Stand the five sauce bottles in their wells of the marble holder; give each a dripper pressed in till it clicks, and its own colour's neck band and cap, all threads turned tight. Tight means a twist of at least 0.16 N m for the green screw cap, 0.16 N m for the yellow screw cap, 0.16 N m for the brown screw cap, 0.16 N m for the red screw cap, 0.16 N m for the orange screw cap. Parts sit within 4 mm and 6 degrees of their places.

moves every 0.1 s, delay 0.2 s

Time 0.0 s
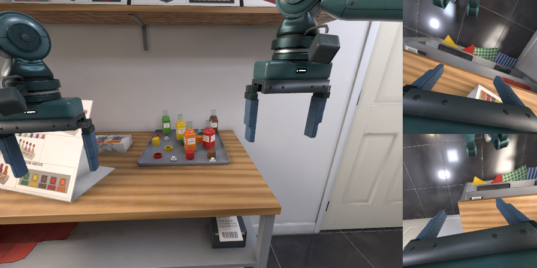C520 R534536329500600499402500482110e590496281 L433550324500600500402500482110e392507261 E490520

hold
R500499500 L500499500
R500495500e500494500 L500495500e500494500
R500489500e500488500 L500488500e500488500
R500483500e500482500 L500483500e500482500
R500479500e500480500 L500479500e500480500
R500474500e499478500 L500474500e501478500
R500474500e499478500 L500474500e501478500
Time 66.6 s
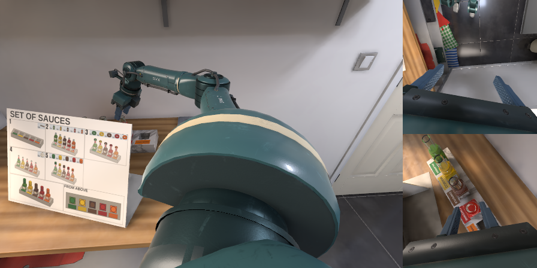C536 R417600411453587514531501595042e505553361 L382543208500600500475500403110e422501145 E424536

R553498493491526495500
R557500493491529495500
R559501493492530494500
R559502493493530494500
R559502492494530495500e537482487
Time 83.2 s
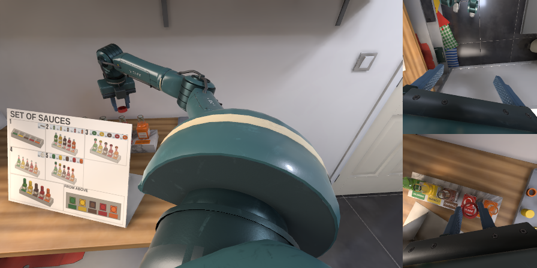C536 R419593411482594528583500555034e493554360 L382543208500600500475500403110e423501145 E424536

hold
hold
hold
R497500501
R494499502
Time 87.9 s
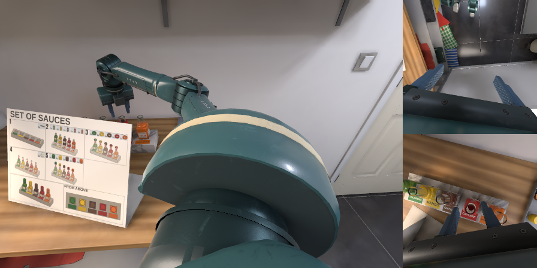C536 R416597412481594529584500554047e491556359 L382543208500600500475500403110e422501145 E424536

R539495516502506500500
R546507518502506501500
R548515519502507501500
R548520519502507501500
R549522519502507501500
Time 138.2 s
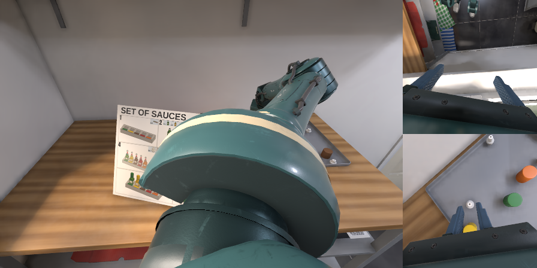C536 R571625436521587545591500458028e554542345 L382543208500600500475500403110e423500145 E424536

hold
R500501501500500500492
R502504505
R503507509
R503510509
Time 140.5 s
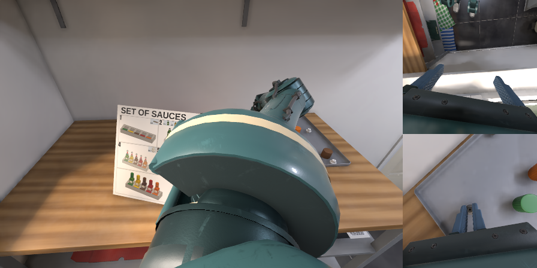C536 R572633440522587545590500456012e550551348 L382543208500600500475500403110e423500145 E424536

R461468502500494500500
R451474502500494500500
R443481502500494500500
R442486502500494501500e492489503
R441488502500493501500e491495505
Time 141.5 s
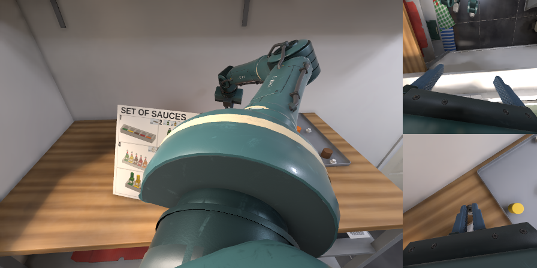C536 R528609441514586548596499474012e546533350 L382543208500600500475500403110e423500145 E424536

R444487489500494501500
R444487485500493501500
R445487481500494500500
R446488478500494500500
R448487475500494500500
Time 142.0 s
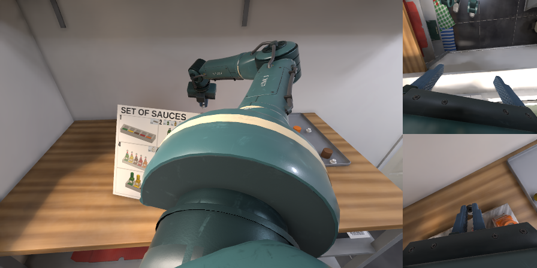C536 R498602437508586550599500485012e539534353 L382543208500600500475500403110e423500145 E424536

R449487473500494500500
R449488472499494500500
R448488473499493500500
R449489473500494500500
R450490473500494500500
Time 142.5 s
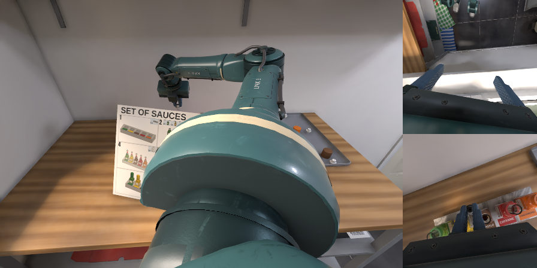C536 R471595424503586550600499495012e532538357 L382543208500600500475500403110e423500145 E424536

R455495475500495501500
R462501480500495501500
R476509488
R490514495
R499511499
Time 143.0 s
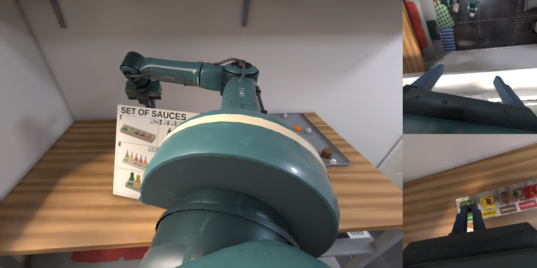C536 R447592411497586550600500506012e520547360 L382543208500600500475500403110e423500145 E424536

hold
hold
hold
R498500506
R497501512
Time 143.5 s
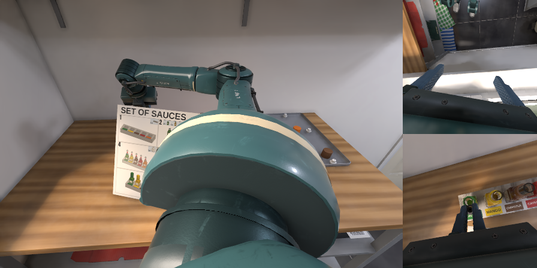C536 R444595409497586550600500507012e518548361 L382543208500600500475500403110e423500145 E424536

R496503514
R497506511500499500500
R499507506
R500508502
R500508500
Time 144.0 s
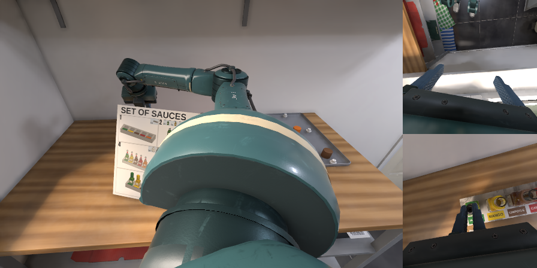C536 R443597414496587550600500507012e516550361 L382543208500600500475500403110e423500145 E424536

R500508500
R500505500
hold
hold
hold
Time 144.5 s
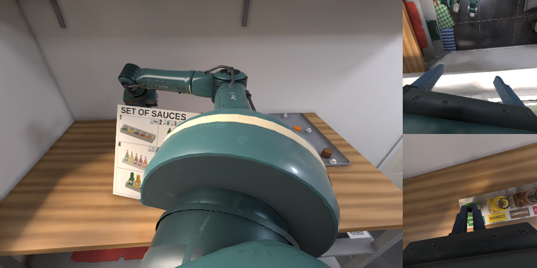C536 R443600415496586550600500507012e515550361 L382543208500600500475500403110e423500145 E424536

R500504500
R500508500
R500511500
R500514500
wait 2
R500509500
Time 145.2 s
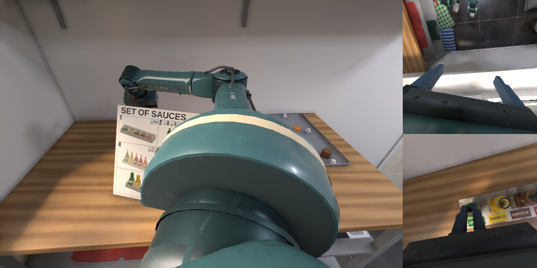C535 R443601415496586551600501507012e515550361 L382543208500600500475500403110e422500146 E424536

R500505500
R499503500
R499502500
R500501500
hold
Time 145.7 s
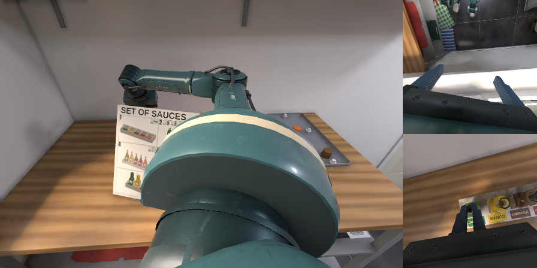C536 R443601415497586551600500507012e515550361 L382543208500600500475500403110e423500145 E424536

hold
R500501500499500500516
hold
hold
hold
R501495500500501500500
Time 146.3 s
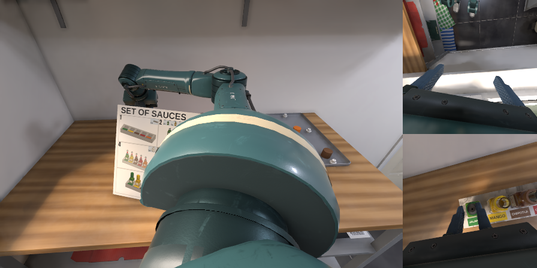C536 R443601415496587550600500507028e515550361 L382543208500600500475500403110e423500145 E424536

R503483500500503500500
R511476498500506500500
R522478495499509501500
R536487493499512501500
R549499491499515501500
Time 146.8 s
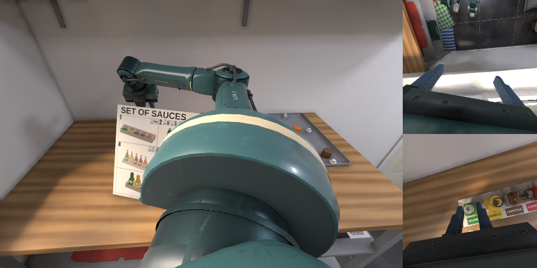C536 R446594414499587550600500502028e516549361 L382543208500600500475500403110e423500145 E424536

R556508489498516501500e540475489
R557512488498517502500e539478486
R557514487498517502500
R557516488498517501500
R557516488498517501500
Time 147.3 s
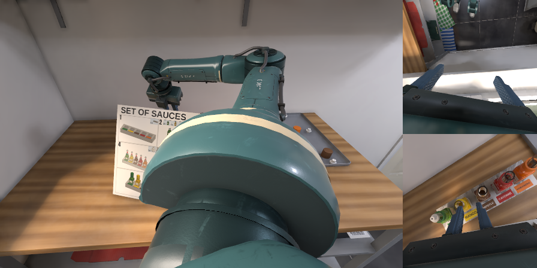C536 R472595409510588547597503474028e534538356 L382543208500600500475500403110e423500145 E424536

R556515488498517501500
R557515487498517501500e526485480
R557515487498517501500e524488480
R556515488498517501500e522489480
R556515488498517501500e520489480
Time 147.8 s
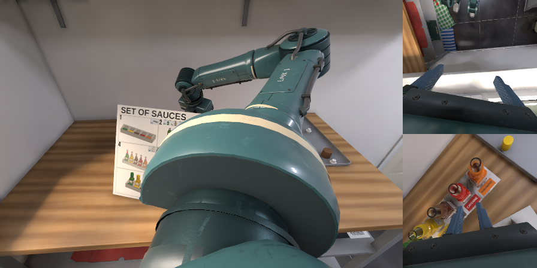C536 R502604402521590539584504446028e549527346 L382543208500600500475500403110e423500145 E424536

R557515487498517502500e518490480
R557515487498517502500e518493480
R557515487498518501500e516495481
R556515487498517501500e514497483
R556515487498517501500e514499483
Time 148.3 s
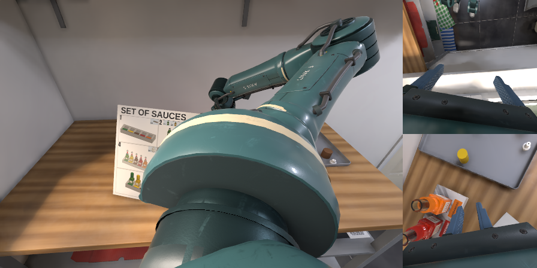C536 R531612395529591528563504423028e560522336 L382543208500600500475500403110e423500145 E424536

R557515487498517501500e513502485
R556515487498517501500e512503486
R555514487499517501500e511505487
R556515486499517501500e510505488
R556515486498517502500e504502495
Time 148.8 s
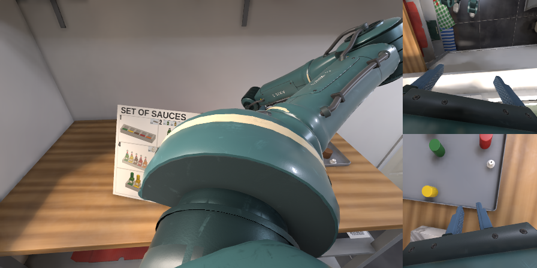C536 R560619388534593515537502407028e567522327 L382543208500600500475500403110e423500145 E424536

R552514488498516501500e499499501
R545512490499514501500e497499504
R531508493499510500500
R515503496
R503501499500501500500
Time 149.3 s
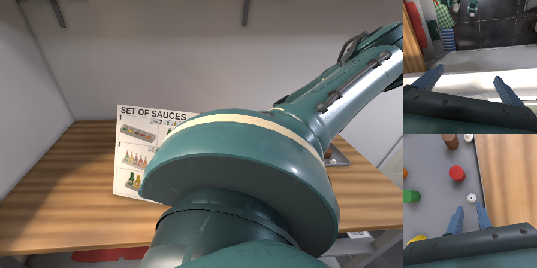C536 R586627382534594503509500400028e569524325 L382543208500600500475500403110e423500145 E424536

hold
hold
R504503500500500500492
R508506499
R507510499
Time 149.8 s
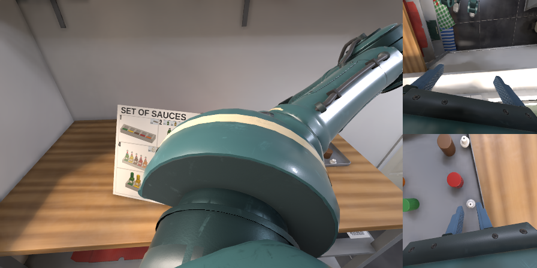C536 R588627382534594502507500400028e569524325 L382543208500600500475500403110e423500145 E424536

R504511500
R502512501
R501511500
R500507500
hold
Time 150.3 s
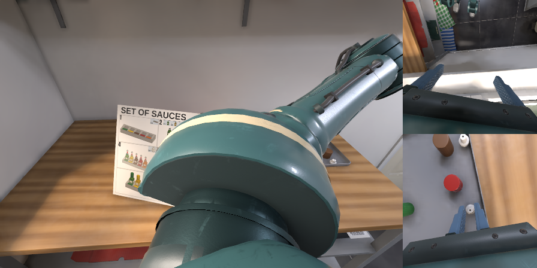C536 R591632381534594502507500400020e569528326 L382543208500600500475500403110e423500145 E424536

hold
R500500500500500500488
hold
hold
hold
hold
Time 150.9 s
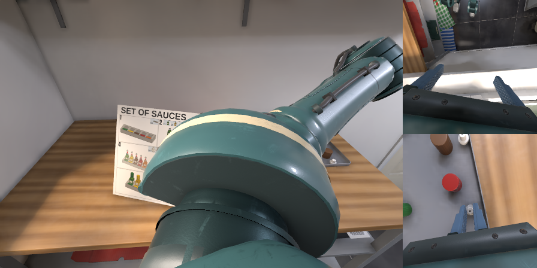C536 R591634381534594502507500400012e569529327 L382543208500600500475500403110e423500145 E424536

hold
R500490500500500500490
R498480501500498500500
R489476503499494501500
R477479505498489502500e500487493
R463480509497483503500e499489495
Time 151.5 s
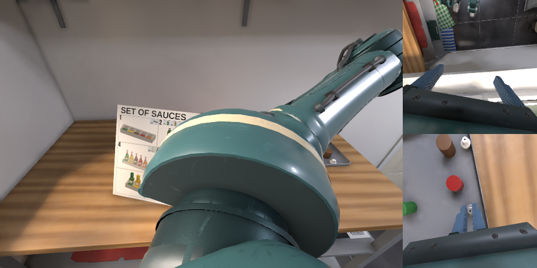C536 R590628382534594503509500400012e569526326 L382543208500600500475500403110e423500145 E424536

R453481511497479504500
R446483513497477505500
R446484513497477504500
R445485514497477504500e494497507
R445485514498477504500e495500507
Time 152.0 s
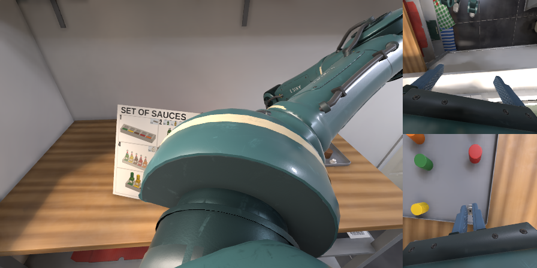C536 R569618387526596509541497409012e568519325 L382543208500600500475500403110e423500145 E424536

R445485514499476504500e494501509
R445484513500476503500e492501511
R445484513500477502500e491502512
R445485513500477502500e490504514
R445485514501477502500e489506516
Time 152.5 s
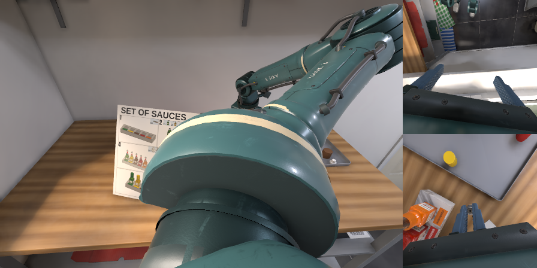C536 R540610394516598515575498434012e564518329 L382543208500600500475500403110e423500145 E424536

R445484514502476502500e488506516
R445484513502476502500e486509518
R445484513502477501500e485511519
R445484513503477501500
R445485513504477501500
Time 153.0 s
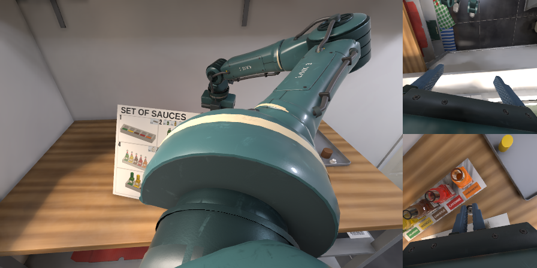C536 R512602401505598521596501471012e558521337 L382543208500600500475500403110e423500145 E424536

R446485513504477501500
R445484514504477500500
R445485514505477500500
R446488513505478500500
R453493511505480499500
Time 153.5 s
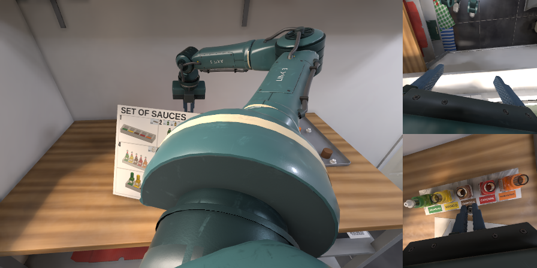C536 R483594408494596527599502513012e547527348 L382543208500600500475500403110e423500145 E424536

R462499509505484499500
R478507506504490500500
R491512503
R498509501
R499504500500500500500
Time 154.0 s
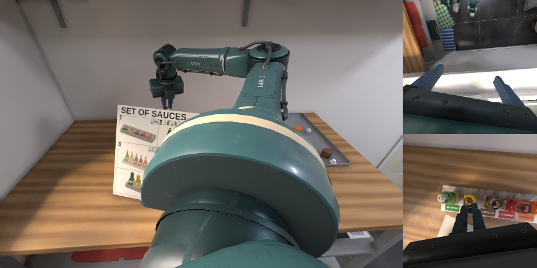C536 R464593413487594531592499540012e535535355 L382543208500600500475500403110e423500145 E424536

hold
hold
R497501505
R493503510
R493507509
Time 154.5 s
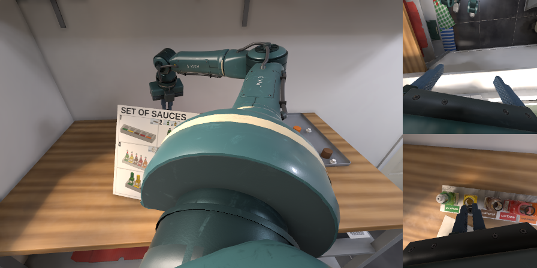C536 R464595413487594531592499540012e534536356 L382543208500600500475500403110e423500145 E424536

R496510505
R499511502
R501510500
R500506500
R500502500
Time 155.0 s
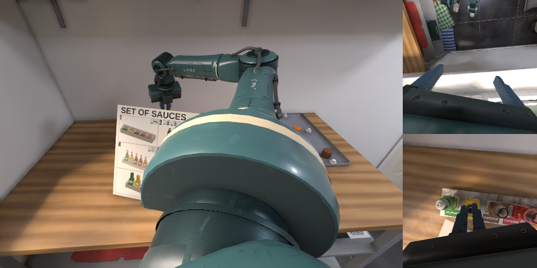C536 R461599416487594531592499540012e531539357 L382543208500600500475500403110e423500145 E424536

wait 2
R500504500
R500507500
R500510500
R500513500
R500513500
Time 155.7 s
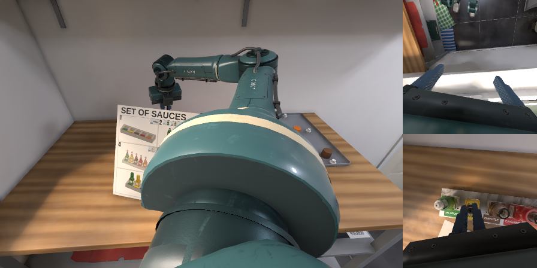C536 R461600416486594532592500540012e531539358 L382543208500600500475500403110e423500145 E424536

hold
R500509500
R500505500
R500503500
R500502500
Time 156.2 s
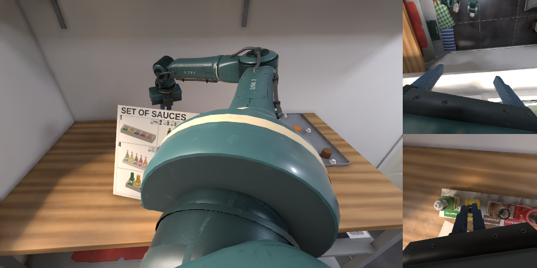C536 R461601416486594532592500540012e531538358 L382543208500600500475500403110e422500146 E424536

R500501500
hold
hold
R500501500500500500516
hold
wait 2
